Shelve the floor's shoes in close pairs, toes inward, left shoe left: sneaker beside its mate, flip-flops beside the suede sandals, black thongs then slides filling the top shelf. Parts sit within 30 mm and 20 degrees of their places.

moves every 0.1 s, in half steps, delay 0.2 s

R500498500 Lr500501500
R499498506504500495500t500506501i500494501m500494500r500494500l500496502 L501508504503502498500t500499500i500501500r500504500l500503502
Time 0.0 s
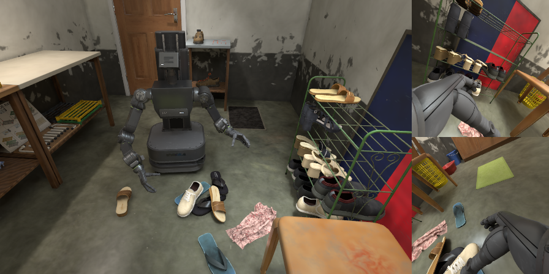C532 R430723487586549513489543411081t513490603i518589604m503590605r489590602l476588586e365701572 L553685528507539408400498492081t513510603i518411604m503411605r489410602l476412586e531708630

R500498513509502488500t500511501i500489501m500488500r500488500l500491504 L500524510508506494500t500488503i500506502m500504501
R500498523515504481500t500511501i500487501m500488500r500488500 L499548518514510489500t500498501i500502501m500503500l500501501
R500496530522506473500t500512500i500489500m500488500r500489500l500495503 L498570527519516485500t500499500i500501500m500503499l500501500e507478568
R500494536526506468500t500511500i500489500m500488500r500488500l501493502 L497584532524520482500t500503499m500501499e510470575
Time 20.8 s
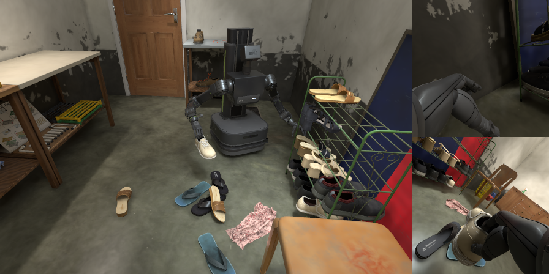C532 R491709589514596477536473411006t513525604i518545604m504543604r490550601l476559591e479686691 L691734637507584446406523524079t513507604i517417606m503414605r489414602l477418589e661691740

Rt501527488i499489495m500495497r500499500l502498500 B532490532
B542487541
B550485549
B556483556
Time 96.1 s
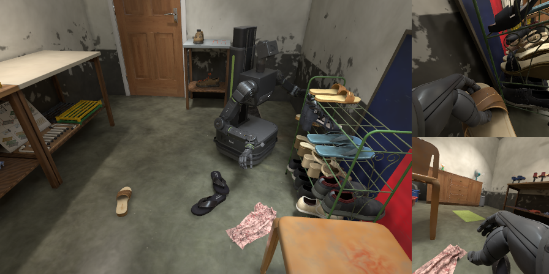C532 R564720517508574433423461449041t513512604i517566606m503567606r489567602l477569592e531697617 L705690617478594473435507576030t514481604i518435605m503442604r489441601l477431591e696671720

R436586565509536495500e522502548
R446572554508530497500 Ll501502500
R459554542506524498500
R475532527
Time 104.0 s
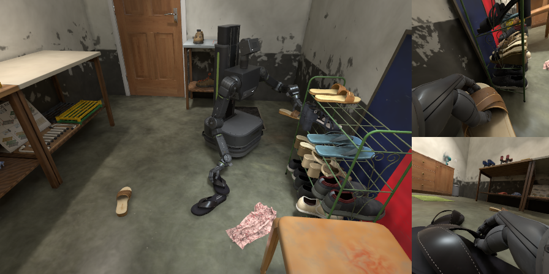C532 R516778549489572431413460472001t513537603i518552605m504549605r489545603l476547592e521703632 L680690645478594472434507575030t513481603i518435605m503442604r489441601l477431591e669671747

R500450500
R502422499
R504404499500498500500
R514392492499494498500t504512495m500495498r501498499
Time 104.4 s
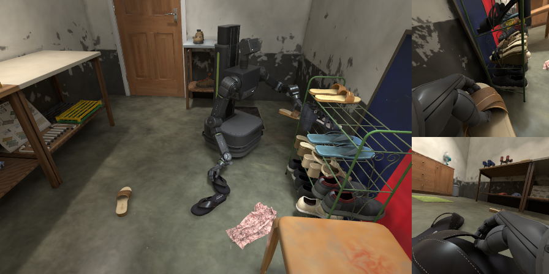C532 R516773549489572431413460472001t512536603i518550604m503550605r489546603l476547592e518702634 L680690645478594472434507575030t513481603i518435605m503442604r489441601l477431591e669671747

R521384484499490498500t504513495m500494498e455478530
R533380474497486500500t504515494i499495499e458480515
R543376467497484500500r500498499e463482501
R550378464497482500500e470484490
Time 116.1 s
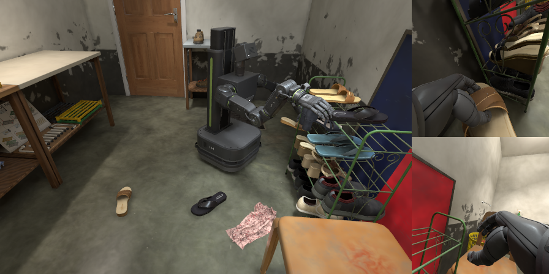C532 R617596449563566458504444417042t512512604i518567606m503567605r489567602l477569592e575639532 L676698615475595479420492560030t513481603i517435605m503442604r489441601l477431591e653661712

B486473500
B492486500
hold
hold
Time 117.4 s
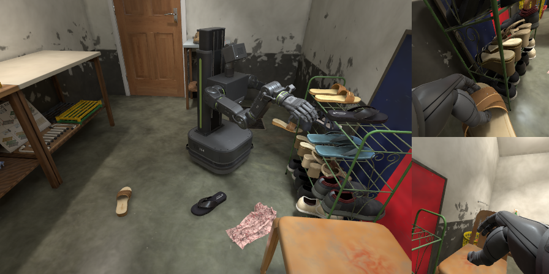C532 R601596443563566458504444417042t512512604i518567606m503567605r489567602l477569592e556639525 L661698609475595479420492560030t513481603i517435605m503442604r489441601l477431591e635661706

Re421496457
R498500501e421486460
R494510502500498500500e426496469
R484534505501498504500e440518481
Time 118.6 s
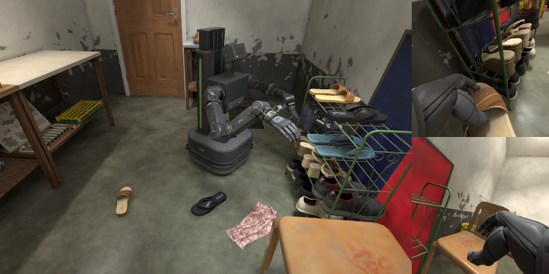C532 R591624447553572456512442420042t512512604i518567606m503567605r489567602l477569592e520657514 L661698609475595479420492560030t513481603i517435605m503442604r490441601l477431591e635661706

R453624521496500521500
R452622522498500520500
R451620525498500520500e420542537
R451618528498500520500
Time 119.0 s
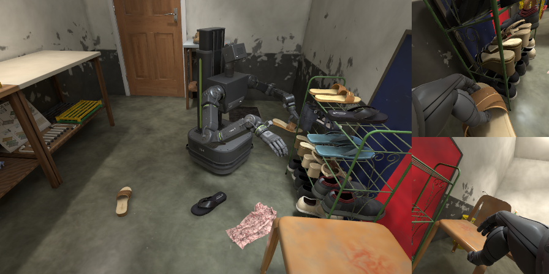C532 R583646450544577454519441421042t512512604i518567606m503567605r489567602l477569592e506669519 L661698609475595479420492560030t513481603i517435605m503442604r490441601l477431591e635661706

R449618529496498521500
R449618532496498521500
R447618533498500520500
R447616536498500520500 Lt500493499
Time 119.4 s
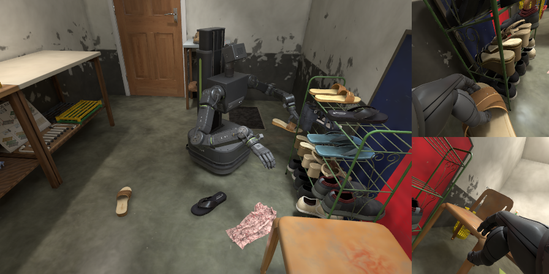C532 R574667455535580452527442423042t512512604i518567606m503567605r489567602l477569592e493676526 L660698609475595479420492560030t513481603i517435605m503442604r490441601l477431591e635662705

R445614537498500520500
R444614538496500521500
R443612541496500521500e448518558
R441610545496498521500e451516558
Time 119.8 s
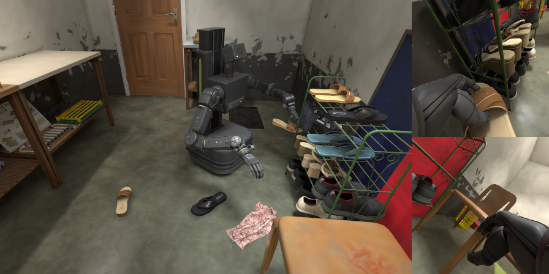C532 R564688461526583450533444424042t512512604i518567606m503567605r489567602l477569592e481681535 L660698609475595479420492560030t513481603i517435605m503442604r490441601l477431591e635662705

R440608549496498521500e455516563
R439608552499498521500
R438604553499500521500
R436602557498500520500
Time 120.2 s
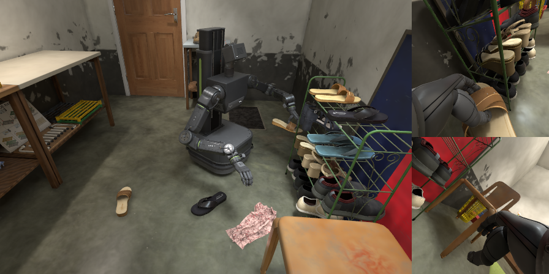C532 R553707469516584448541446426042t512512604i518567606m503567605r489567602l477569592e473685546 L660698609475595479420492560030t513481603i517435605m503442604r490441601l477431591e635662705

R434598561496500521500
R433596564496498521500e473512576
R433596564499498521500 Lr500503500
R433596564499498521500
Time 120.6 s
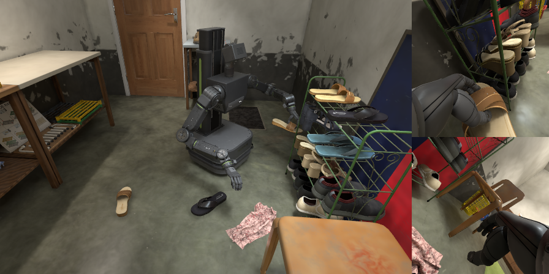C532 R542725479505584446548451427042t512512604i518567606m503567605r489567602l477569592e467688559 L660698609475595479420492560030t513481603i517435605m503442604r490441601l477431591e635662705

R432596565499498521500 Ll501502500
R433594567498500520500
R433594564498500520500e509516587 Lr500504499
R435598563498500520500e521518582
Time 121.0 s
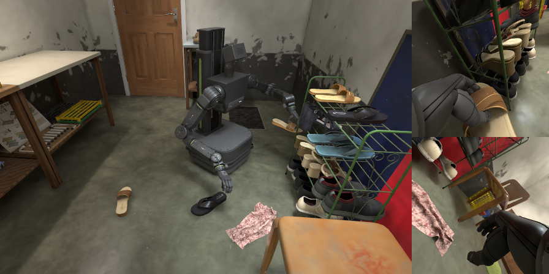C532 R529742490495584445555456429042t512512604i518567606m503567605r489567602l477569592e463690573 L660698609475595479420492560030t514481604i517435605m503442604r490441602l477431591e635662705

R442600553496498518500e536522573
R454604538498498514500e550528552 Ll500503501
R469600522e547528519
R483586508501500504500 Ll500502500
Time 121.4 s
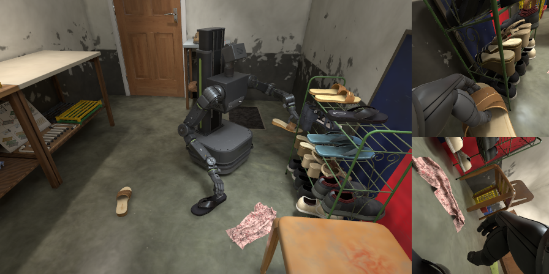C532 R518759500487581443560461430042t512512604i518567606m503567605r489567602l477569592e466694588 L661698609475595479420492560030t514481604i517435605m503442604r490441602l477431591e635662705

R492562499500500503500 Ll500501500
hold
hold
R500502500
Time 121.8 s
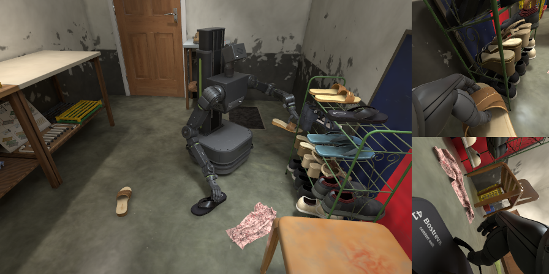C532 R515773502484581443561463430042t512512604i518567606m503567605r489567602l477569592e473698589 L661698609475595479420492560030t514481604i517435605m503442604r490441602l477431591e635662705

hold
hold
R493516491500502500500
R487532483502504499500
R483542475
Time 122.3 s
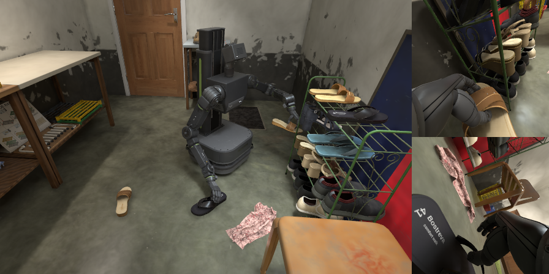C532 R515774501484581443561463430042t512512604i518567606m503567605r489567602l477569592e474698587 L661698609475595479420492560030t514481604i517435605m503442604r490441602l477431591e635662705

R485540474
R490528480500500500500
hold
Rt504501501i500497500m500497500r500497500l500497500 Ll501502500
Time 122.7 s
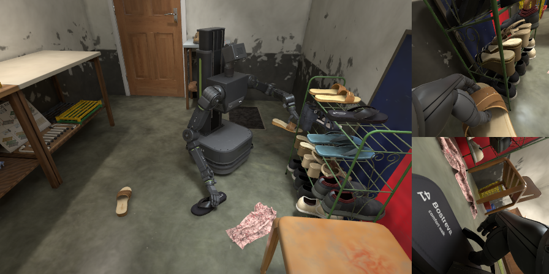C532 R512781497483581444560463429040t510515604i518567606m503567605r489567602l477569592e475699580 L661698609475595479420492560030t514481604i517435605m503442604r490441602l477431591e635662705

Rt505503501i500495500m500495500r500495500l500495500
Rt505503501i500495500m500495500r500495500l500495500
Rt505502501i500494500m500495500r500494500l500495500
R502504499t505502501i500494500m500495500r500494500l500495500
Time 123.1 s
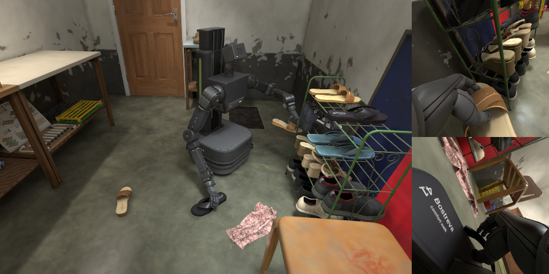C532 R512782497483581444560463429031t508519603i518563606m503563605r489563602l477565592e476699578 L661698609475595479420492560030t514481604i517435605m503442604r490441602l477431591e635662705

Ri500494500m500495500r500494500l500495500
Rt504502501i500494500m500495500r500494500l500495500
Rt504502501i500494500m500495500r500494500l500495500
Rt504503501i500494500m500495500r500494500l500495500
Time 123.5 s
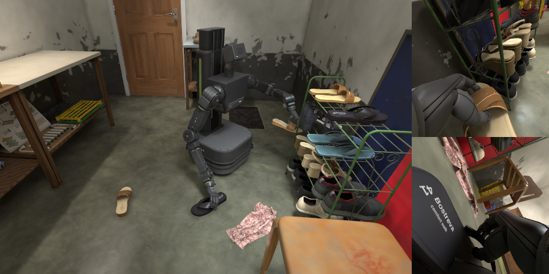C532 R512782496483581444560463429021t508523604i518556606m503557605r489556602l476559592e476699578 L661698609475595479420492560030t514481604i517435605m503442604r490441602l477431591e635662705

Rt504503501i500494500m500495500r500494500l501495500
Rt504504501i500499500m500495500r500494500l501495500
Rt504505500m500494500r500494500l500495500
Rt504506500i500500499m500500499r500494499l500495500 Ll500502500
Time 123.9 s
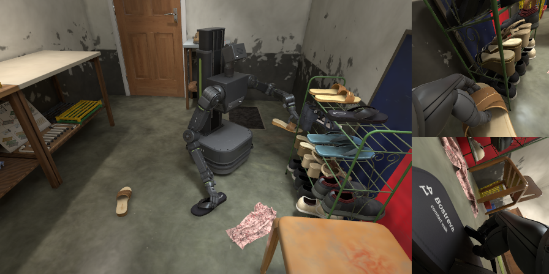C532 R512782496483581444560463429012t509527604i518551606m503551606r489549603l477553592e476699577 L661698609475595479420492560030t514481604i517435605m503442604r490441602l477431591e635662705

Rt503505500m500501499r500499499l500495500
Rt502505500l500495500
Rt501502499i500498500m500498500r501498499l500499500
Rt502508497i499494499m500496499
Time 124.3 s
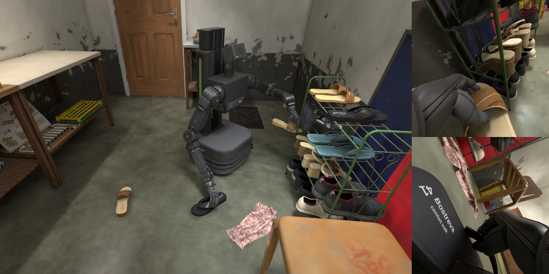C532 R512782496483581444560463429006t511532605i518551605m503551605r489547603l477546592e476699577 L661698609475595479420492560030t514481604i517435605m503442604r490441602l477431591e635662705

Rt503514494i499491497m500494498r501496499
Rt503516493i499491496
R498502501t502516493m501495498l500499500
Ri500492497
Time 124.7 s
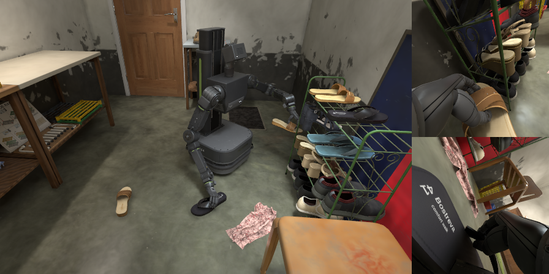C532 R512782496483581444560463429002t512534604i517548605m503549605r489546603l477546592e476699577 L661698609475595479420492560030t514481604i517435605m503442604r490441602l477431591e635662705

R500502500r500496498
Rt501515494
hold
R500502500
